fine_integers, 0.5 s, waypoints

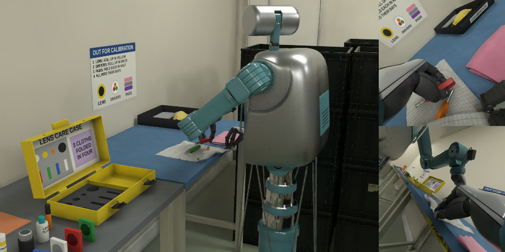R 289 -137 840, 27 66 -70, 41 58 70, 0, tips 15 42 126, 23 50 126, 4 46 125. L 384 -97 871, -2 -13 -99, -99 17 0, 16, tips 15 -33 124, 21 -64 125, 4 -63 125. Base. Camera -439 1684 1462, 44 -86 -26, -89 -46 1
28941,-13715,83960,7706,27167,11754,0,1513,4237,12555,2266,5022,12569,431,4580,12483,38414,-9718,87068,19592,-23222,1271,1587,1547,-3259,12369,2136,-6356,12501,362,-6337,12515,0,0,0

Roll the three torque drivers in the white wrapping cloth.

28914,-13732,83965,7717,27168,11755,0,1890,7520,11025,1796,2822,11494,510,3661,11936,39460,-7968,86663,20224,-22107,1900,101,1651,-4283,12056,2094,-5616,12296,378,-5994,12399,-12,-5,0
